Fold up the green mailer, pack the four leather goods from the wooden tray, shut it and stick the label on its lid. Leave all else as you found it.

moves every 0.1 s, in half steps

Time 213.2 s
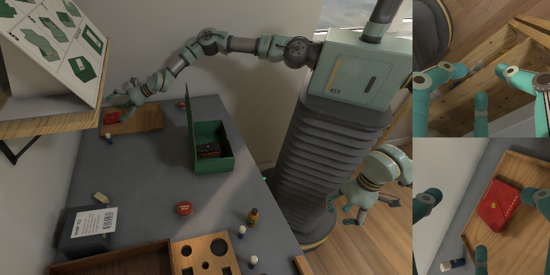C543 R400657472415551487550586508103t500441647i552529647m448530647e505591507 L611666347493600497511498401039t500528647i524486646m476486647e682631343

R439514492497500514500
R452514495497500512500
R474518498
R490524501
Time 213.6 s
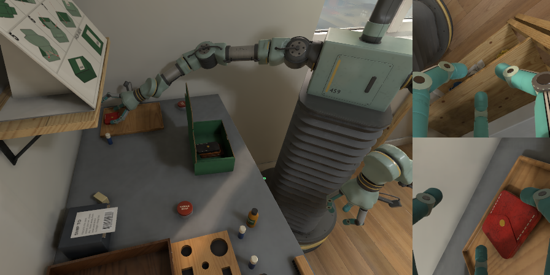C543 R389661470411544486544590507103t500441647i552529647m448530647e503602497 L611666347493600497511498401039t500528647i524486646m476486647e682631343

R502518502
R504510502
hold
hold
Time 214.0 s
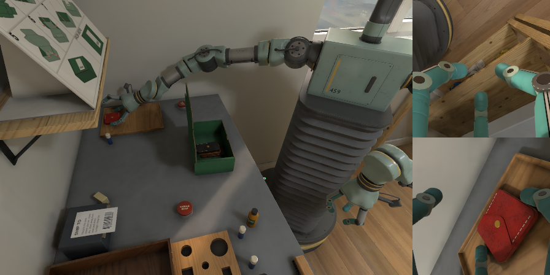C543 R389663470411544486543590507103t500441647i552529647m448530647e503605496 L611666347493600497511498401039t500528647i524486646m476486647e682631343

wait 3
R506496502
R508496499
hold
hold
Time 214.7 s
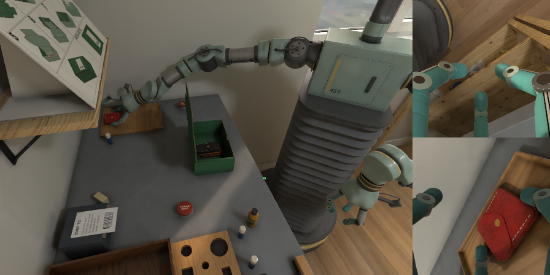C543 R390663470411544486543590507103t500441647i552529647m448530647e503605496 L611666347493600497511498401039t500528647i524486646m476486647e682631343

hold
R506498504t500505500i497499500m503498500
R506500504t500513500i490495500m510494500
R506504504
R506504502i490495500m510494500
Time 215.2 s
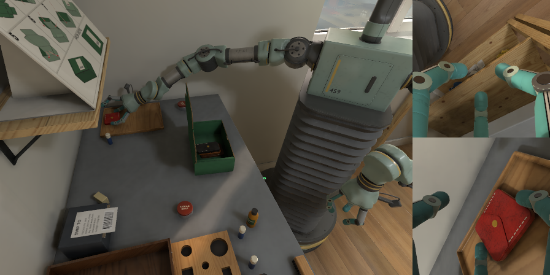C543 R390664470411544486543590507087t500451647i546526647m453526647e503605496 L611666347493600497511498401039t500528647i524486646m476486647e682631343

Ri501501500m499502500
Rt500499500i499501500m501501500
Rt500502499i494498499m506499499
R506496502t500507499i488495499m512495499
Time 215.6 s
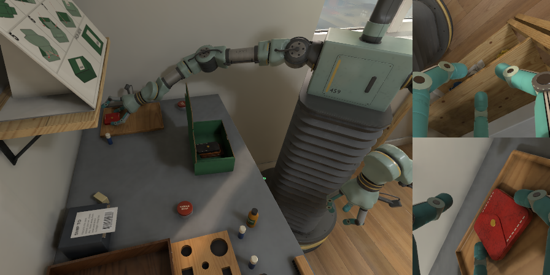C543 R390664470411544486543590507085t500453647i546525647m453525647e503606496 L611666347493600497511498401039t500528647i524486646m476486647e682631343

R506490502t500511498i483492498m517492498
R504478502
R504460502t500504499
R504448502t500493501i493500500m507500500
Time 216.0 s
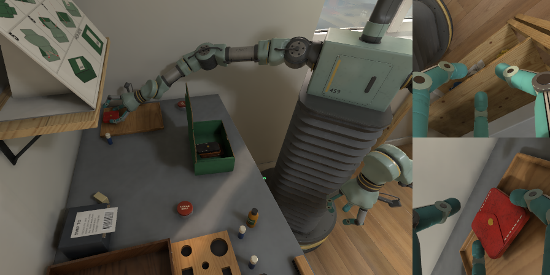C543 R390661470411544486543590507073t500464645i544520647m455521647e503603497 L611666347493600497511498401039t500528647i524486646m476486647e682631343

R506456502i493501500m508500500
Ri491501500m509500500
Ri490501500m511500500
Ri488500499m512500499
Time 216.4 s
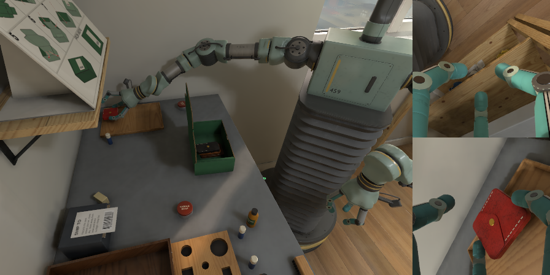C543 R390657470411544486544590507080t500456646i544523647m455522647e503599499 L612666347493600497511498401039t500528647i524486646m476486647e682631343

Ri487499499m514500499
Ri486499498m515499498
Ri485498498m516499498
Ri484498498m517498498
Ri483497498m518498498
Ri482497497m519498497
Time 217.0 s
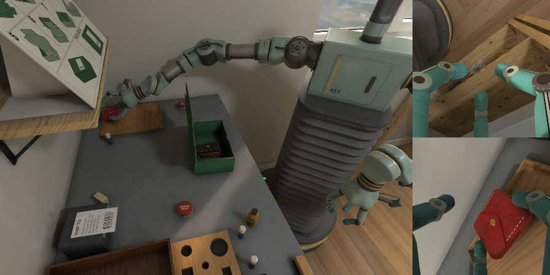C543 R390657470411544486543590507080t500456646i544524647m456524647e503599499 L611666347493600497511498401039t500528647i524486646m476486647e682631343

Ri480496497m520497497
R504496502i479496497
Ri479496497m521496497
Ri478496496m522496496
Ri477496496m523496496
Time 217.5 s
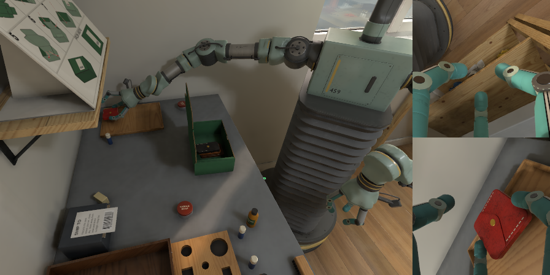C543 R390657470411544486543590507079t500456646i543523647m457524647e503599499 L611666347493600497511498401039t500528647i524486646m476486647e682631343

Ri476495496m524496496
Ri494498499m508498499
Ri511501502m490500502
Ri515502503m485501503
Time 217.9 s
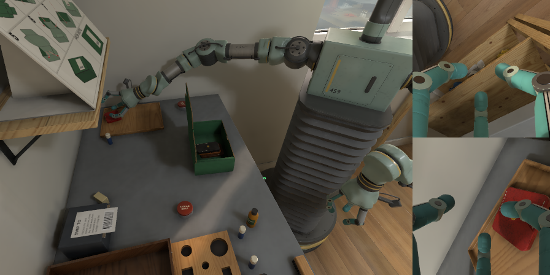C543 R390657470411544486543590507061t500456646i530520645m471520645e503599499 L611666347493600497511498401039t500528647i524486646m476486647e682631343

Ri511502502m488502502
R512496503
R543492509
R575484515
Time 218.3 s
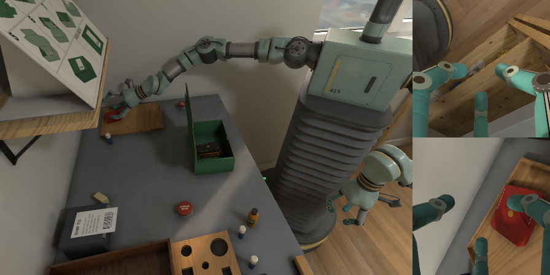C543 R392657471411544486544590507071t500456646i537522646m463522647e503598501 L611666347493600497511498401039t500528647i524486646m476486647e682631343

R605476517
R623472518
R634472519500500498500
R638472519503500492500
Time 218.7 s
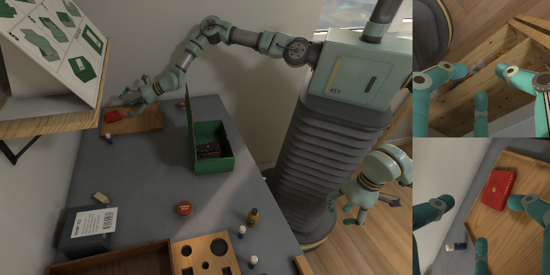C543 R411653474411544486543590507071t500456646i538522646m462522647e508581513 L612666347493600497511498401039t500528647i524486646m476486647e682631343

R637468515507500484500e539410546
R635464513512500473500e540402533
R635460509514502465500
R635456507515502461500
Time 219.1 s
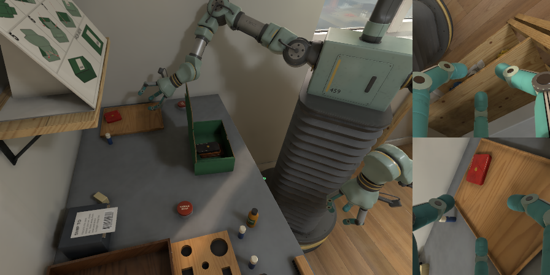C543 R437647476419558490557582512071t500456646i538522646m462522647e515564519 L611666347493600497511498401039t500528647i524486646m476486647e682630343

R635460505515502459500
R631466505517502459500
R625474504517504457500
R619484504519506457500
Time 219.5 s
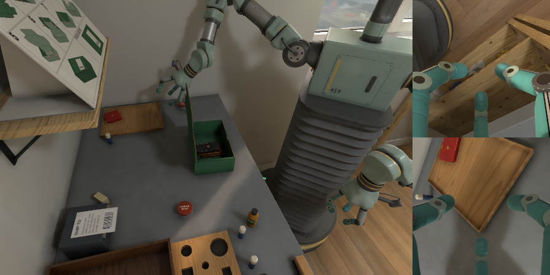C543 R460642478435576498575564518071t500456646i538522646m462522647e522543515 L612666347493600497511498401039t500528647i524486646m476486647e682631344

R615490504519506455500
R613494505519506455500e519412395
R611494505517508455500e520418378
R610494503517508455500e518432375
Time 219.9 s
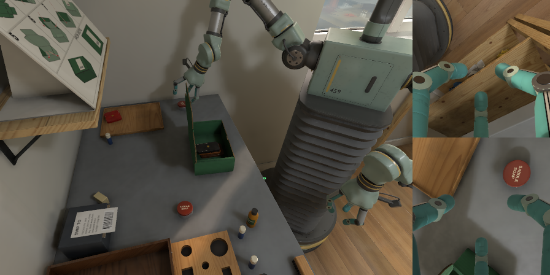C543 R479642479458590510589540521071t500456646i538522646m462522647e525527499 L611666347493600497511498401039t500528647i524486646m476486647e682631343

R608494501517508457500e517448391
R606496493515506459500e513468425
R590496468508504469500e506488468
R569496429497502484500e492508503
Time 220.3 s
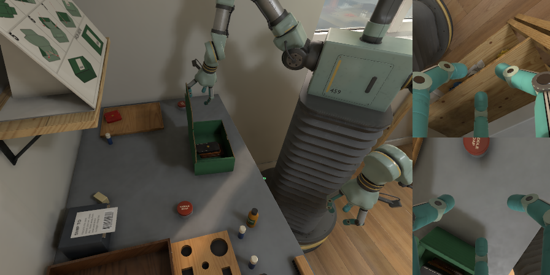C543 R495642478477595519596519520071t500456646i538522646m462522647e528520485 L612666347493600497511498401039t500528647i524486646m476486647e682630343

R549496395490500499500e478526524
R538496373485498509500e462544527
R533496368483498511500e453554513
R531494366481498513500e455544479
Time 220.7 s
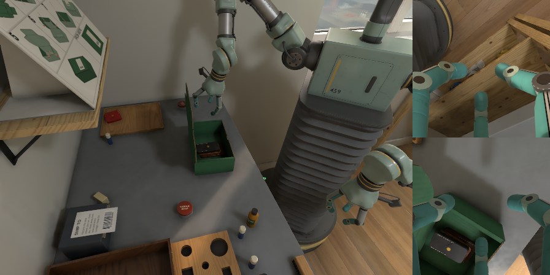C543 R503642457475596512595522520071t500456646i538522646m462522647e523526489 L611666347493600497511498401039t500528647i524486646m476486647e682631343

R527498366481498513500e458536443
R521508366479498515500e458532417
R516518373477498518500
R510528383477498520500
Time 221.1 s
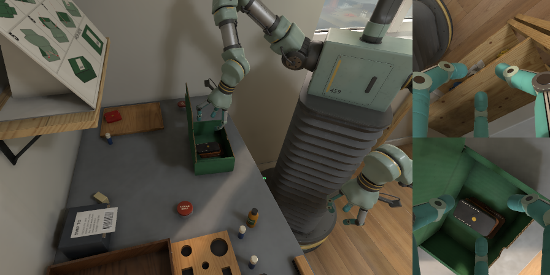C543 R506644432465594500592534517071t500456646i538522646m462522647e517532476 L612666347493600497511498401039t500528647i524486646m476486647e682630343

R506538409482498527500
R504548442486498537500e459576396
R502550468489498541500e460588404
R503544482488498537500e468588416
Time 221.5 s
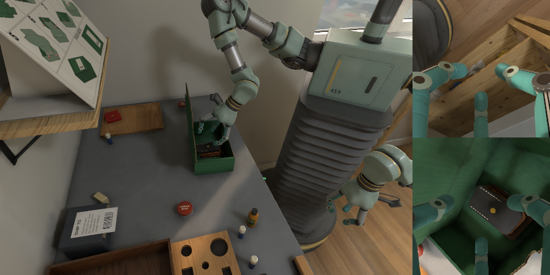C543 R505652421447584493583554515071t500456646i538522646m462522647e510543458 L611666347493600497511498401039t500528647i524486646m476486647e682630343

R501536488490498527500e478574435
R504532494e482562463
R504526500498500506500e485548483
R502516502
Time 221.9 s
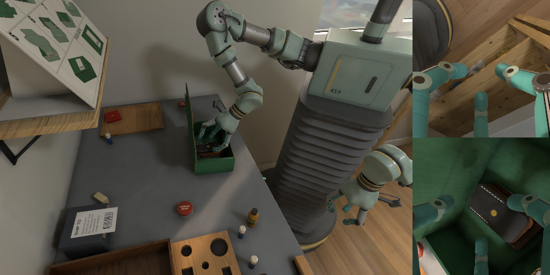C543 R505657420440579490578561514071t500456646i538522646m462522647e506554450 L611666347493600497511498401039t500528647i524486646m476486647e682630343

R502508502500500502500
hold
hold
hold
hold
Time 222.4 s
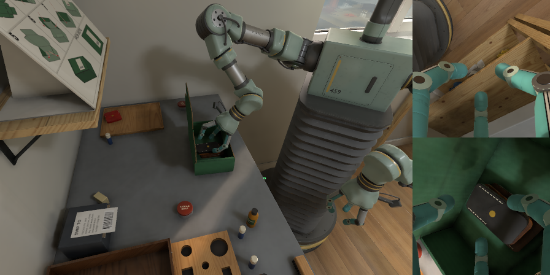C543 R505658420439579490577562514071t500456646i538522646m462522647e506556450 L611666347493600497511498401039t500528647i524486646m476486647e682630343

hold
R500498502
hold
R500498502
hold
R502496502
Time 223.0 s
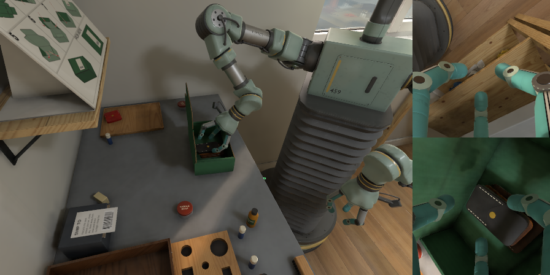C543 R505658420439579490577562514071t500456646i538522646m462522647e506556450 L611666347493600497511498401039t500528647i524486646m476486647e682630343

R502496502
hold
R500478506501500490500t500492500i508504500m492504500e495486546
R501448514506502472500t500485500i514508500m486508500e492472623
R508424524509500457500e495464671
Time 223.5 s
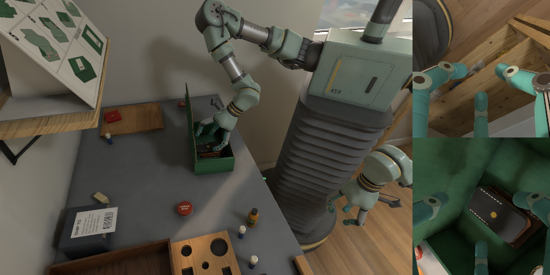C543 R505655421443582491581557514086t500449646i544525647m456525647e505554458 L611666347493600498511498401039t500528647i524486646m476486647e682630343

R518422535513496449500t500492500e509466666
R531436550519488451500e518470627
R545456567525480456500e522476591
R545472581532476464500e521482569
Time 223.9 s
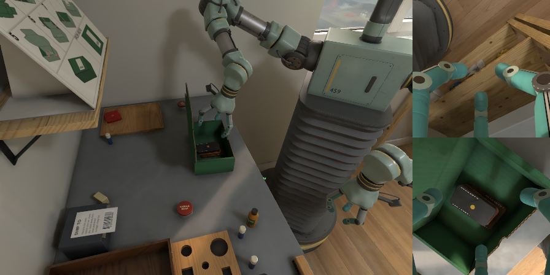C543 R511644431472596500593527525102t500441646i551529647m449530647e507549484 L611666347493600497511498401039t500528647i524486646m476486647e682630343

R540482594534474470500
R515488603532480474500
R483490613531486480500
R458492621529492486500
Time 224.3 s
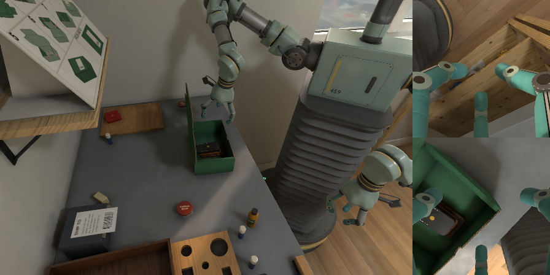C543 R513643446485598513592509538102t500441646i551529647m449530647e511547497 L612666347493600498511498401039t500528647i524486646m476486647e682630343

R444492624527494490500
R442490624528496492500
R440490624528496492500
R442492624528494492500
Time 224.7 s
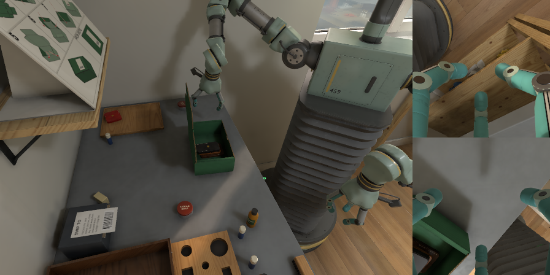C543 R503642467491596528591496542102t500441646i551529647m449530647e517544507 L611666347493600497511498401039t500528647i524486646m476486647e682631343

R442492624528494492500
R433488603522500499500
R414480566513512511500
R397474525502522526500
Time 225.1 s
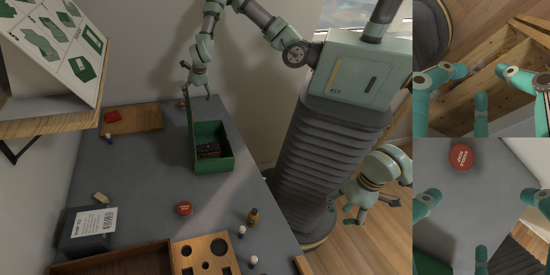C543 R491641486493591540591489541102t500441646i551529647m449530647e520542511 L611666347493600497511498401039t500528647i524486646m476486647e682631343

R386470498497528538500
R379468482491532543500
R374466476489534545500
R374466476487534545500e470528476
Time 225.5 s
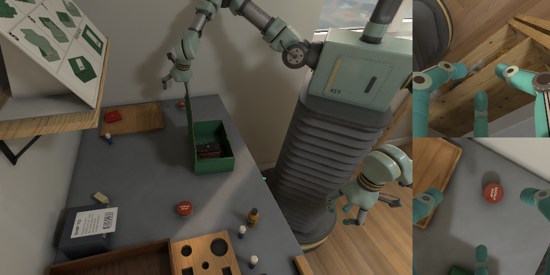C543 R470636484480590539597512523102t500441646i551529647m449530647e518543508 L611666347493600497511498401039t500528647i524486646m476486647e682631343

R376466476489534545500e466534472
R376470476487530545500
R378478478487526545500
R385498484483512543500
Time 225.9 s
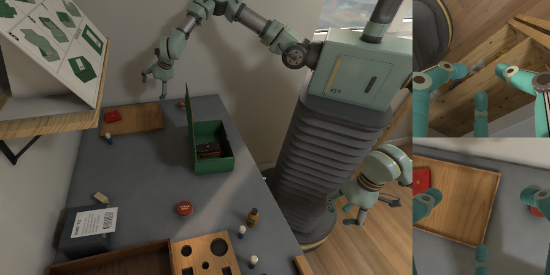C543 R445631479462584538591541501102t500441646i551529647m449530647e512549503 L611666347493600497511498401039t500528647i524486646m476486647e682631343

R391526493477494542500
R396552501473476540500
R398566503473468540500
R400570503473464540500
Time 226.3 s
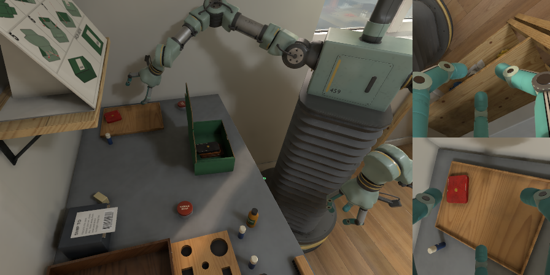C543 R425639478440578520579561502102t500441646i551529647m449530647e509561508 L611666347493600497511498401039t500528647i524486646m476486647e682631343

R400570501473464540500
R410566498476466538500
R424556497480470531500
R448540497485478523500
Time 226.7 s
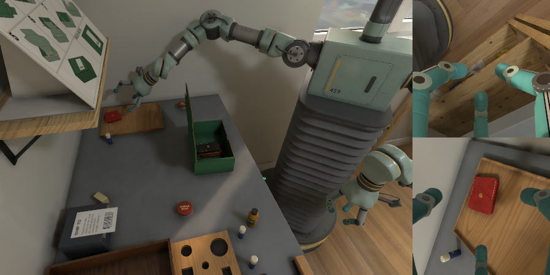C543 R408650478424565497565576506102t500441646i551529647m449530647e507575510 L611666347493600497511498401039t500528647i524486646m476486647e682631343

R474522500491486513500
hold
R502498500
hold
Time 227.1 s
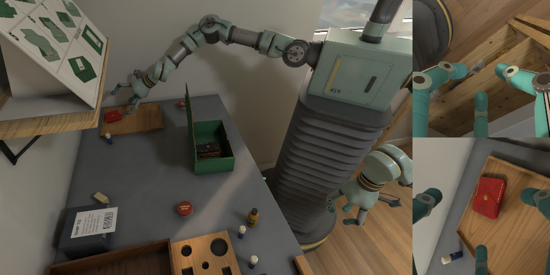C543 R406652477422562492562579506102t500441646i551530647m449530647e506579510 L611666347493600497511498401039t500528647i524486646m476486647e682631343

hold
hold
R480508497499494510500t500498500i502501500m498501500
R455516493497486520500
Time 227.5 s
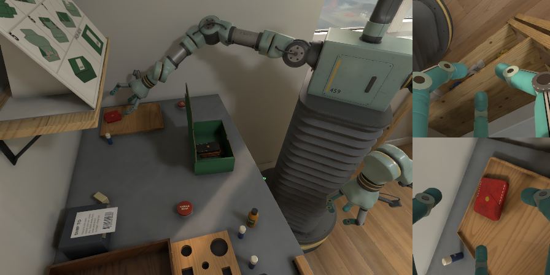C543 R404653477420560491559580507104t500440646i552530647m448530647e506580509 L612666347493600497511498401039t500528647i524486646m476486647e682631343

R437526490496482526500
R433526488494480528500
R441524488496482524500
R455520491497486520500
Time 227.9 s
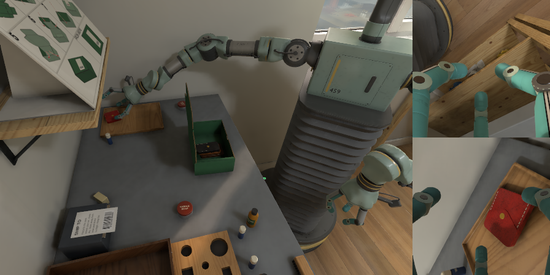C543 R393657475414548481547588510106t500439646i553530647m447531647e504596504 L611666347493600497511498401039t500528647i524486646m476486647e682631343

R476520496499492512500
R492522501
R502522502
R506518502
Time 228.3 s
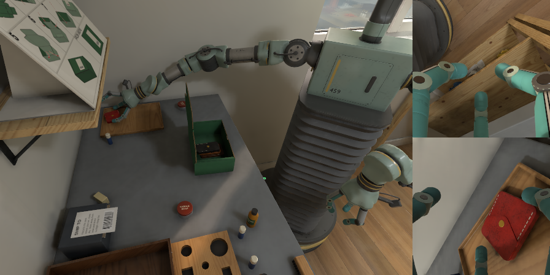C543 R389661474413543477542590511106t500439646i553530647m447531647e504606499 L611666347493600497511498401039t500528647i524486646m476486647e682631343

R506512504
hold
hold
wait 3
R508494499
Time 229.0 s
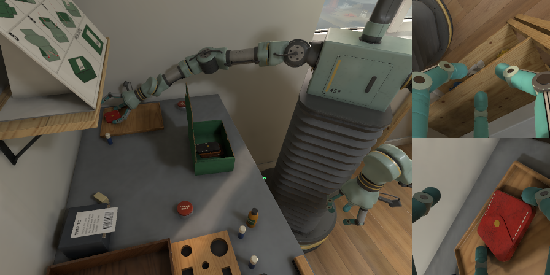C543 R389663474413543477542590511106t500439646i553530647m447531647e504609499 L611666347493600497511498401039t500528647i524486646m476486647e682631343

R508492499
hold
R508494501
hold
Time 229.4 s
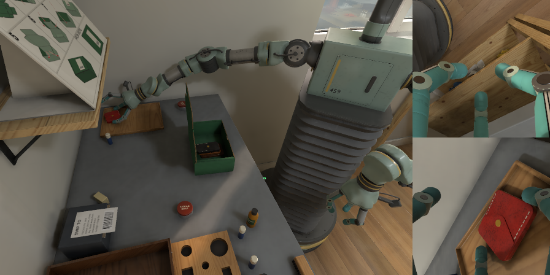C543 R389663474413543477542590511106t500439646i553530647m447531647e504608499 L611666347493600497511498401039t500528647i524486646m476486647e682631343

hold
hold
R506500504t500509500i493496500m506496500
R508502503t500514500i489494500m510494500
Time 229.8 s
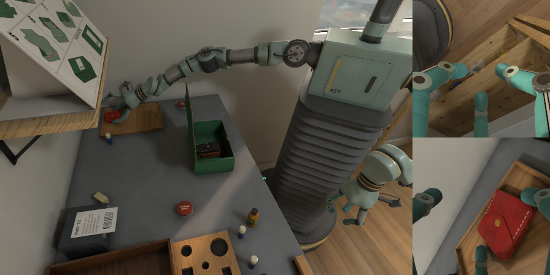C543 R389663474413543477542590511098t500444647i550529647m450529647e505608499 L611666347493600497511498401039t500528647i524486646m476486647e682631343

R510506503t500512500i489494500m510494500
R510504501i489494500m510494500
R508504501i489495500m499502500
Rt500503500
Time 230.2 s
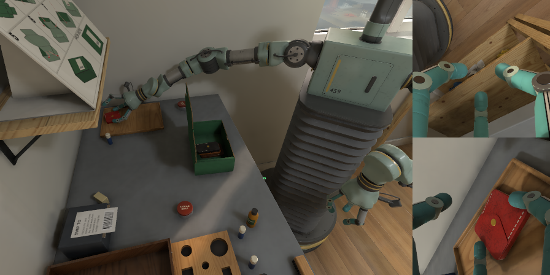C543 R390664474413543477542590511081t500453646i541521647m453524647e505609500 L612666347493600497511498401039t500528647i524486646m476486647e682631343

R506500502t500504500i499502500
Rt500505500
Rt500505500
Rt500502500i494500500m505499500
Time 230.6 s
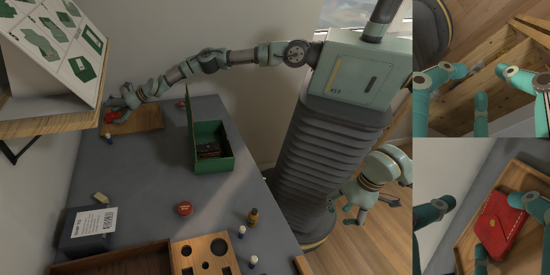C543 R390664474413543477542590511079t500458647i541520647m452527647e505609500 L611666347493600497511498401039t500528647i524486646m476486647e682631343

Rt500504499i489497498m510495499
R506496502t500508498i483494497m516491499
R506490502t500509498i482493496m518491498
R506478504t500511498i484493496m518491497
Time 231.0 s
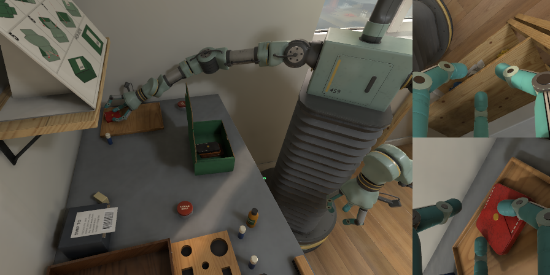C543 R390664474413543477542590511051t500467645i525514644m467519645e505609500 L611666347493600497511498401039t500528647i524486646m476486647e682631343

R513460507t500494502i508505503m501500501
R518448507
R520456503i512507503
hold
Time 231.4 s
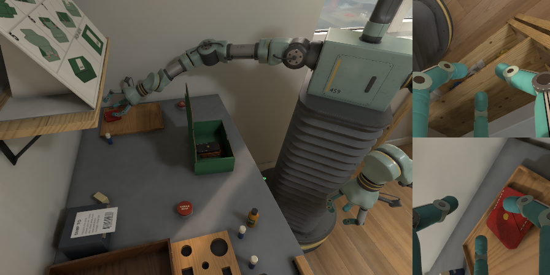C543 R392657475413543478542590511063t500460647i534519647m466520647e505602505 L612666347493600497511498401039t500528647i524486646m476486647e682631343

hold
hold
hold
R504496504t500492500i507504500m493504500
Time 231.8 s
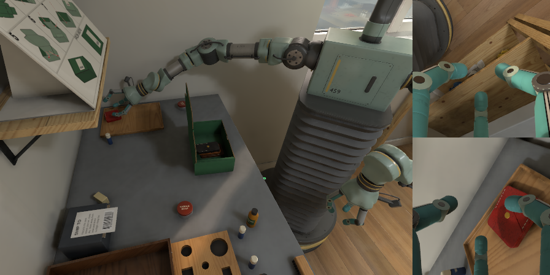C543 R392657474413543477542590511065t500459647i535520647m465520647e505601505 L611666347493600497511498401039t500528647i524486646m476486647e682631343

R502498504t500484500i514508500m485509500
R502500504t500481500i516510500m483510500
R502502504
R500500504
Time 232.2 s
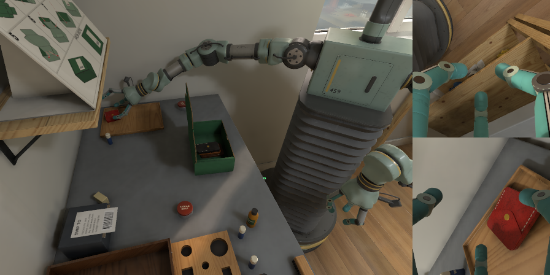C543 R391658475413543477542590511103t500440647i551530647m449530647e505602504 L611666347493600497511498401039t500528647i524486646m476486647e682631343

R500500504
R500500504
R502502504i501500500
R500502506
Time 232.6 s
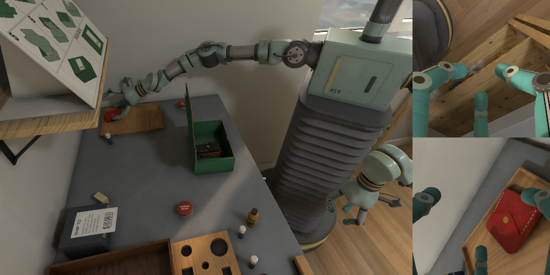C543 R390658475413543477542590511105t500439647i552530647m448530647e505603503 L611666347493600497511498401039t500528647i524486646m476486647e682631343

R500502504
R500500504500500500500
R502500502
R502500504
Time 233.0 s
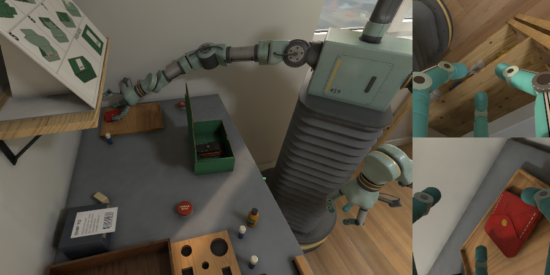C543 R389659475413543477542590511105t500439647i552530647m447530647e504604501 L611666347493600497511498401039t500528647i524486646m476486647e682631343

R502502504
R504508504
R506514502
R506518502
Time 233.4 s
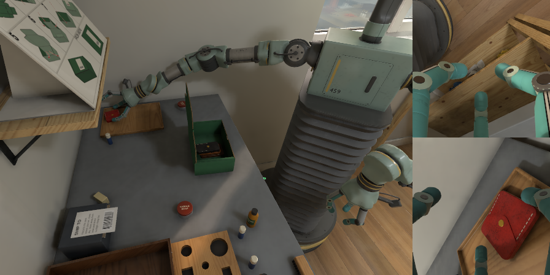C543 R389662475413543477542590511105t500439647i552530647m447530647e504606499 L611666347493600497511498401039t500528647i524486646m476486647e682631343

R506518502
hold
R506502502500500500500
hold
